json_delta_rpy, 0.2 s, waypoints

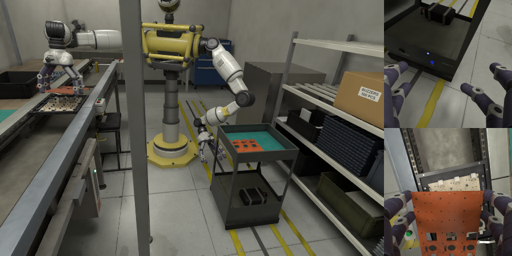R 840 -400 861, 13 0 -99, 26 -96 3, 170, tips 29 -99 236, 29 97 236, -29 97 236, -29 -99 235. L 355 492 256, 59 50 -64, 71 -69 12, 201, tips 29 115 234, 29 -112 234, -29 -112 234, -29 46 235. Camera 1899 677 1287, -87 -21 -44, -26 96 5

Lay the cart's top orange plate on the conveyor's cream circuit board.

{"right": {"position": {"x": 1.9, "y": -13.3, "z": -13.1}, "rotation": {"roll": -1.0, "pitch": 1.9, "yaw": 4.0}, "grip": 0.77, "thumb": {"thumb_x": 0.0, "thumb_y": 12.1, "thumb_z": 1.9}, "index": {"index_x": 0.0, "index_y": -23.2, "index_z": 2.8}, "middle": {"middle_x": 0.0, "middle_y": -24.2, "middle_z": 2.8}, "ring": {"ring_x": 0.0, "ring_y": 27.7, "ring_z": 3.0}}, "left": {"position": {"x": -20.9, "y": 24.4, "z": -37.2}, "rotation": {"roll": 3.3, "pitch": -1.3, "yaw": -6.0}, "index": {"index_x": 0.0, "index_y": 0.2, "index_z": -0.2}, "ring": {"ring_x": 0.0, "ring_y": 0.1, "ring_z": -0.5}}}
